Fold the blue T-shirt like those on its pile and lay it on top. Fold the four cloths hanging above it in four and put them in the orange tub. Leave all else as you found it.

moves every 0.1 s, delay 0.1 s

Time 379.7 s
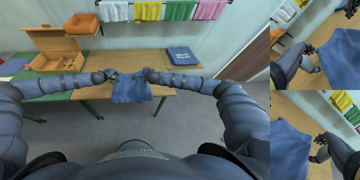C554 R518626365499595531496469595062t515509625i521585626m504585626r488585622l473588609e598580302 L459625363505595530483531406061t515491625i521415626m504415626r487414622l472412609e382568288 E497554

R504509458514500501500t500498500i500502500m500502500r500503500l500502500e511520481 L503509458514496498500t500502500i500498500m500497500r500498500l500498500e492527479
R503511460514500501500r500502500e507521482 L502511460514496498500e496528480
R502512463514500500500t500497500i500502500m500502500r500502500l500502499 L502513462514496498500t500502500i500498500r500498500l500498499e500529482
R503513466514500500500t500498500 L502514465514496498500e503528484
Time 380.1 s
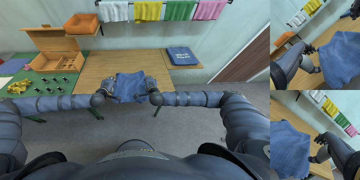C554 R519628350498587549496451587065t515507625i521587626m504587626r488588622l473589609e601586296 L460628347505588548490548413065t515493625i521413626m504413626r487412622l472411609e379576282 E497555

R503514469515500501500t500498500i500502500m500502500r500502500 L502515469515496499500t500502500i500498500m500498500r500498500l500497499e506528486
R502515474515500501500 L502516473515496500500t500502500
R501516477515500500500t500498500i500502500m500502500r500502500l500505499 L502517477515497500500t500502500i500498500r500498500l499496499
R501518479515500500500 L502518480515497500500
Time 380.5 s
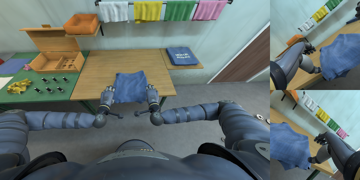C554 R520634336497573569497431573069t515505625i521589626m504589626r487590622l473588610e600597287 L461634333503573568497569427069t515495625i521411626m503411625r487410622l473409609e383591274 E497554

R500520481515500501500t500498500m500502500 L502520481515497500500t500502500m501498500
R500522482515500501500i500501500r500501500 L502523482515497500500l500499500
R501524484515500501500i500502500l500501500e485519491 L503525484515497500500i500498500m500498500r500499500e521526494
R501526486515500501500t500499500i500501500r500501500e484520489 L503526485515497500500e524526496
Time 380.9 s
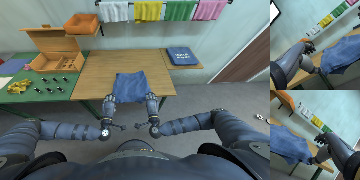C554 R520641329497558582498418558072t515503625i521590626m504591626r487591622l473592608e597604283 L461641326501558582499582442072t515497625i521410626m504409625r487409622l472408608e388600270 E497554

R500526489514500501500t500499500i500501500m500501500r500501500l500501500e484522483 L502526488514497500500t500501500r500498500l500498499e524525492
R500525491513500500500t500499500r500501500e485522479 L502525492513497500500e522525486
R500521494511500500500t500499500r500501500e487518481 L502521495511498501500t500501500m500499500e519521484
R500516497507500500500l500501500e490513486 L501516496507499501500e514515487
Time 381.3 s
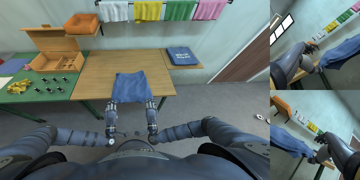C554 R520652324496539592498408539075t515502625i521592626m504592626r487592622l473593608e590613276 L462652322497539592502592461074t515498625i521408626m504408625r487408622l473409608e398611266 E497554

R500510499504500500500e493508491 L500510498504499500500e509509492
R500504500502500500500
L500501501
hold
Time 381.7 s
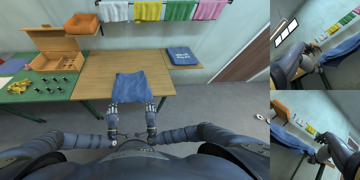C554 R520656323496531595498405531075t515501625i521592626m504592626r487592622l472594607e587617272 L462656321496532595502595468075t515498625i521408626m504408625r487407622l473409609e402616263 E497554

hold
R504501501501500500500t500501500r500499500l500499500 L498501500502500500500t500499500i500499500r501501500l500498499
R508503502503500500500t500507500i500498500m500498499r500497500l500497501e502502494 L495504501504500501500t500494500i499502500m500502500r501503500l499500500e501503493
R511505504505500500500t500501500i500501500m500500499e502504489 L492506503505500501500t500499500i500499500m501500500r500503500e501505489
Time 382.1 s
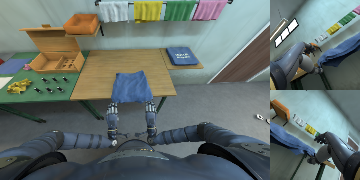C554 R521656324496531595499405531075t515502625i521592626m504592626r487592622l472594607e587617272 L462656321495531595502595469075t515498625i521408626m504408625r487407622l473409609e402616263 E497554

R513506506506500501500t500507500i500497500m500498500r500495500l500496502e501504489 L490507505505500500500t500494500i500503500m500502500r500504500l499500500e503506489
R513506509506500501500t500502500i500498500m500496501r500497500e499503494 L490507508506500500500t500498500i500501500m500503500e505505495
R512505511505500500500t500503500i500497500m500495501r500495500l500495501 L491507510505500500500t500497500i500503500m500505500r500505500l500502500
R509504512504500500500t500503500i500497500m500495500 L492506512504500500500t500498500i500503500m500505500
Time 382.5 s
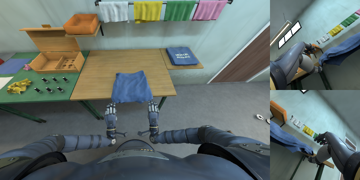C554 R526658327496523597499403523067t515508625i521589626m504589625r487587622l472590609e588618268 L458659323495523597501597477068t515493625i521410626m504410625r488412622l473412610e404618259 E497554

R507504514504500500500i500497500m500495500r500495500l500496500 L494505513503500500500t500497500i500507500m500505500r500504500l500500499
R505503515t500503500i500497500m500495500 L495504514503500500500t500497500i500503500m500505500l499498499
R503502516501500500500t500503500i500497500m500497500 L496503515t500497500i500503500l499497498
R501501519i500496500 L498502518t500499500i500499500m500501500r500501500l499498498
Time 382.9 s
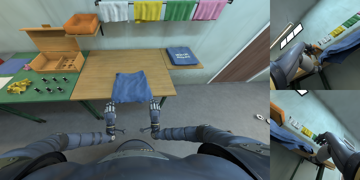C554 R530660332495517598499402517059t515510625i521586626m504583626r487582622l472584610e586619269 L455661329495517598501598483060t515491625i521415626m504416626r488416622l474417611e407619261 E497554

R500501521 L499502521t500492499i500504499m500502499
R500501520t500503500i500499500m500499500 L498502520t500499500i500499500m500501500
R500501518t500508499i500497499m500497499 L498501517t500492500i500503500m500503500
R499500514t500499500i500499500m500500499 L499500513t500503500i500501500m500499500
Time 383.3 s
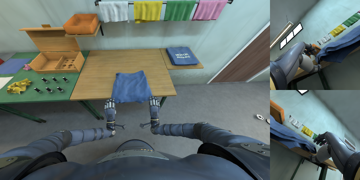C554 R530660342495517598499401517053t515513625i521583626m504581626r487582622l472584610e583618273 L454662338495517598501599483053t515486624i521416626m504418625r488417622l473416609e410619264 E497554

R499500509t500497500m500501500 L500500509
R500500504 L500500504
hold
hold
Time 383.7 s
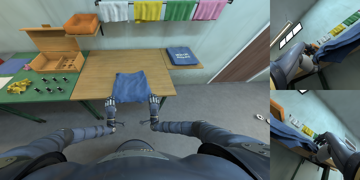C554 R530660345495517598499401517054t515513624i521582626m504582625r487582622l472584610e582618274 L454662341495517598501599483055t515488624i521418625m504418625r488417622l473415609e411619265 E497554

hold
Rt500502500i500498500m500497500r500498500l500499500 L500500500t500498500i500502500m500502500r500502500l500502500
Rt500504500m500499500l500497500 Lt500494500i500503500m500501500r500506500l500506500
Rt500502500m500498500l500500499 Lt501488499i500506500m500503500
Rt500505500i500497500m500498500r500494500l500494500 Lt501483498i500509499m500504500r500505500l500505500
Rt500502500m500497500r500497500l500499500 Lt501486498i500508499m500506499r500504500l500504500
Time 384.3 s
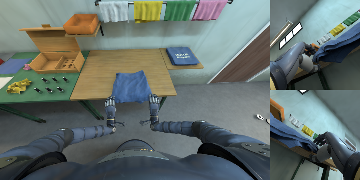C554 R530660345495517598499401517050t515515624i521580626m504580625r488580622l472582609e582618274 L454662341495517598501599483044t516480624i521423625m504420625r488422622l473421609e411619266 E497554

Rt500503500m500499500r500495500l500494500 Lt500492499i500506499m500506499r500506500l500505500
Rt500501500i500498500m500498500r500498500l500499500 Lt500498500i500503500m500505500r500506500l500505500
Rt500502500i500498500m500499500r500495500l500495500 Lt499502500i500501500m500502500r500503500l500503500
Rt500508499i500495499m500497499l500496500 Lt499507502i500498501m500500501r500499500l500499500
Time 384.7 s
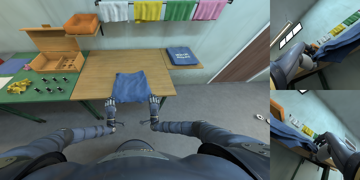C554 R530661345495517598499402517045t515518625i521577626m504578625r488575622l472577609e582618274 L454662341495517598501599483027t516470623i521430624m504426624r488428622l472426609e411619266 E497554

Rt500501500i500498500m500499500r500499500l500498500 Lt499510502i500496501m500499501r500496500l500496500
Rt500507499i500495499m500497500r500498500l500497500 Lt499509502i500496501m500499501r500496500
Rt500497500i500501500m500499500r500503500l500503500
Rt500498500i500501500m500499500 Lt500502500
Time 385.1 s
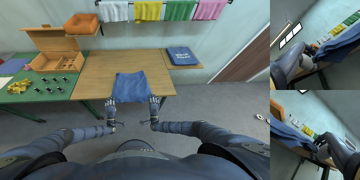C554 R530661345495517598499402517038t515522624i521573625m504575625r488572622l472574609e582618274 L454662341495517598501599483038t515479625i521426626m504426625r488426622l472424609e411619266 E497554

hold
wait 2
Rt500502500i500498500m500498500r500498500l500498500 Lt500498500i500502500m500502500r500502500l500502500
Rt500503500m500499500r500494500l500494500 Lt501495499i500504499r500507500l500507500
Rt500501500m500499500r500498500l500499500 Lt501490498i500506499m500503499
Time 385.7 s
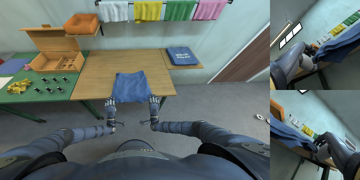C554 R530660345495517598499402517039t515520624i521574625m504574625r488574622l472577609e582618274 L454662341495517598501599483039t515480625i521426626m504426626r488425622l472423609e411619266 E497554

Rt500504500i500498500m500499500r500495500l500495500 Lt501491498i500505499r500506500l500505500
Rt500501500r500499500l500499500 Lt500494499m500502499
Rt500502500r500497500l500496500 Lt500492498i500505499m500503499r500502500l500502500
Rt500507499i500496500m500498500r500497500l500497500 Lt500491498i500506499m500504499r500502500l500502500
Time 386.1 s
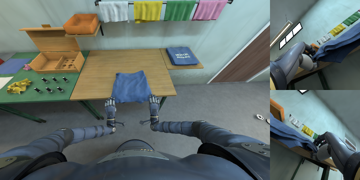C554 R530660345495517598499402517033t515524624i521571625m504573625r488569622l472571609e582618274 L454662341495517598501599483025t516471623i521432625m504429625r488433622l472430609e411619266 E497554

Rt500499500i501500500m500499500r500500499l501500500 Lt500494499i500504499m500503500
Rt500505499i500497499m500498499r500498500l501498500 Lt500497500i500503500m500503500r500502500l500503500
Rt501509498i500494499m500496499r500498500l500498500 Lt500496499i500504499m500503500r500502500
Rt501516496i499491498m500495499 Lt500495499m500503500r500503500l500503500
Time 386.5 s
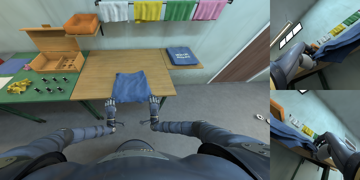C554 R530660345495517598499401517027t515527624i521569625m504571625r488567622l473569609e582618274 L454662341495517598501599483013t516463621i521437624m504433624r488435622l472433609e411619266 E497554

Lt501494499i500505499m500503500r500503500l500502500
Rt500508498i500494499m500497500r500498500l500498500 Lt501495499m500503500l501502500
Rt500504499m500497500r500497500l500497500 Lt500496499i500505500m500503500r500502500l501503500
Rt500503499i500495499 Lt500496499m500503499r500503500
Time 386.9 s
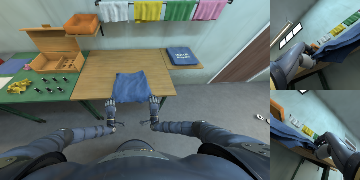C554 R530660345495517598499401517009t516541620i521563624m504566624r488565622l472567609e582618274 L454662341495517598501599483005t516458620i521439624m504436624r488438622l472436609e411619266 E497554

Rt501504499i500494499m500497500r500497500l500497500 Li500505499m500503499l500503500
Lt500496499i499506498m500503499r500503500l500503500
Rt501504499i500493498r500498500l500498500 Lm500503500
Rt500505499m500498500r500498500l501498500 Lm500503500
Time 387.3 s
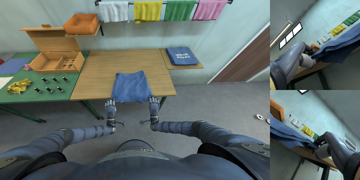C554 R530660345495517598499401517006t516542620i521563625m504563624r488561622l472564609e582618274 L454662341495517598501599483001t516456620i521441624m504438624r488441622l473439609e411619266 E497554

Ri499492498r500498500 Lt500496499r500501500
Rm500498499l500498500 Li500506498m500503499r500501500l500501500
Rt501505498r500498500l500498500 Lt501495498i500507498
Rt501506498i500491498m500498500 Lm500503499r500501500
hold
Rm500498500l500499500 Lm500503499l500501500
Rt501507497i500491497m500498499r500499500l500498500 Lt500494498
Rm500498499
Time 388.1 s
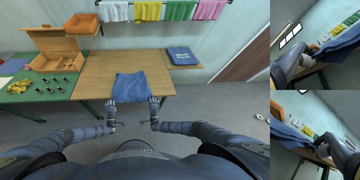C554 R530660345495517598499401517003t516543621i521561625m504560624r488558622l472559609e582618274 L454662341495517598501599483001t516456621i521441624m504440624r488444622l473442609e411619266 E497554

Rr500499500
Rt501507498 Li500507498m500503499r500501500
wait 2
R500499501i499490497m500498499r500499500 L500498501
R500495501 L500494501i500507498m500503499
R500491502 L500489502
R499486502t501507497m500498500 L500485502t501493498l500501500
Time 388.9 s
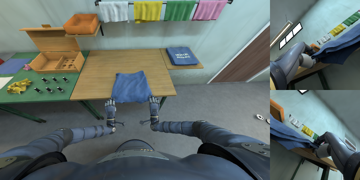C554 R530659345495517598499401517002t516543621i521561625m504560624r488556622l472558609e583618274 L454661341495517598501599483000t516456621i521442625m504441624r488445622l473442609e409618266 E497554

R500484502 L500482502499500500500i499507498r500501500
R500483502499500500500 L500481502498500500500m501503499
R500483503496500500500m500497499l500499500e515489506 L500481504496500500500t500492497i499508497m501504499l500501500e483488505
R500482505493500500500 L500481505494500500500r500501500
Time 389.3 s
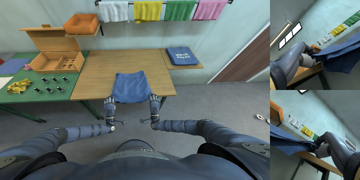C554 R530652346496519598499402519001t516543621i521560625m504560624r488556622l472558609e589614276 L454653342495520598501598480000t516456622i521442625m504441624r488445622l472443609e402613267 E497554

R500483506491500499500 L500482506492500500500
R500485505491500499500 L500484506491500499500
R500488504492500500500t501508497 L500487504492501499500
R500491503494500500500 L500491503494501500500
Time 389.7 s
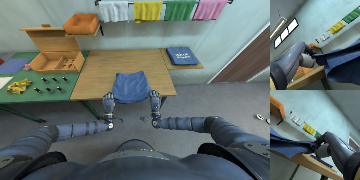C554 R530646348496530595498405530001t516543621i521560625m504559624r488556622l472557609e595609277 L454646344495530595502595470000t516456622i520442625m504442625r488446622l472444609e396609267 E497554

R500495502496500500500r500499500 L500495502496500500500
R500498501 L500498501
hold
hold
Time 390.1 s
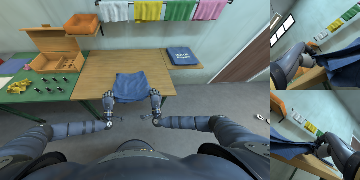C554 R530644349496536593499407536001t516543621i521560625m504559624r488555622l472557609e598607277 L454644345496536593502593464000t516457622i520442625m504442625r488446622l472444609e393607267 E497554

hold
L500500500
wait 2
R500503499503500500500
R500507497506500500500i499491497
R500512494509500500500
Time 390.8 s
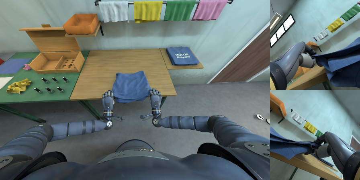C554 R530645349496533594498406533001t516543621i521560625m504559624r488555622l472557609e597608277 L454644345496536593502593464000t516457622i520442625m504442625r488446622l472444609e393607267 E497554

R500517492512500501500
R500520491511500501500
R500521492507500500500
R500519493503500500500
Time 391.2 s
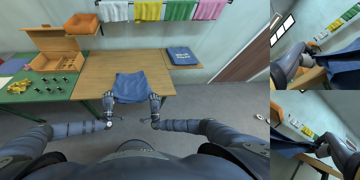C554 R530653345496518598499402518001t516543621i520559625m504559624r488555622l472557609e588615275 L454644345496536593502593464000t516457622i520442625m504442625r488446622l472444609e393607267 E497554

R501517494
R500513495
R500509496
hold
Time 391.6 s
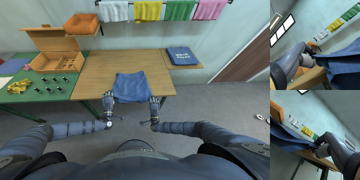C554 R530659343495517598499401517001t516543621i520560625m504559624r488555622l472557609e584618273 L454644345496536593502593464000t516457622i520442625m504442625r488446622l472444609e393607267 E497554

R501502499
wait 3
R500500500
hold
Rt501508497i500491497
R500501500t501507498
Rt501506498i500492498
Rt500501500i500495499m500499500r500502500l500502500
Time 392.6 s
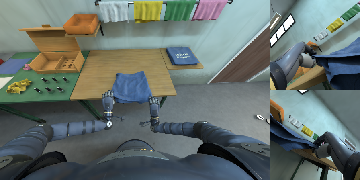C554 R530659343496517598499402517002t516543622i521560625m504559624r488555622l472557609e584618273 L454644345496536593502593464000t516457622i520442625m504442625r488446622l472444609e393607267 E497554

Rt500492502i500501500m500503501r500507500l500507500
R500501500t499488502i500503500m500504501r500508500
Rt499489502m500504501l500506500
Rr500503500
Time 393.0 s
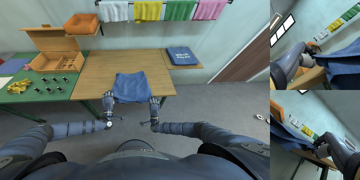C554 R530660343496517598499402517013t515534624i521562625m504562625r488562622l472563609e584618273 L454644345496536593502593464000t516457622i520442625m504442625r488446622l472444609e393607267 E497554

Rt500498500m500501500
hold
Rt500498500i500502500m500502500r500503500l500503500
R500500500
Ri500502500m500502500r500502500
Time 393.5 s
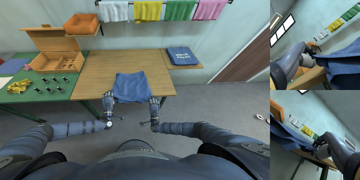C554 R530660343496517598499402517018t515530624i521563625m504563625r488564622l472566609e584618273 L454644345496536593502593464000t516457622i520442625m504442625r488446622l472444609e393607267 E497554

hold
Rt500497500i500503500m500503500r500502500l500502500
R500501500
hold
hold
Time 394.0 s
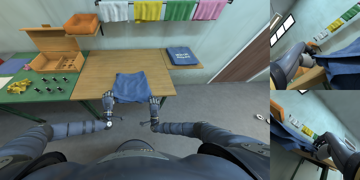C554 R530660343496517598499402517026t515526624i521567625m504567625r488567622l472569609e583618273 L454644345496536593502593464000t516457622i520442625m504442625r488446622l472444609e393607267 E497554

Rt501498500i500502500m500502500r500502500l500502500
hold
hold
hold
Rt500499500i500501500m500501500r500501500l500501500
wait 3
R501500500
R502500500
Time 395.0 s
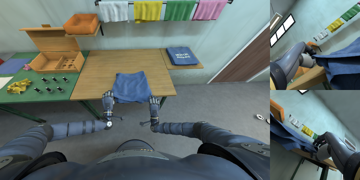C554 R530660343496517598499402517032t515523624i521570626m504570625r488571622l472572609e583618273 L454644345496536593502593464000t516457622i520442625m504442625r488446622l472444609e393607267 E497554

R504500500
R504500500
R504500500
R504500500
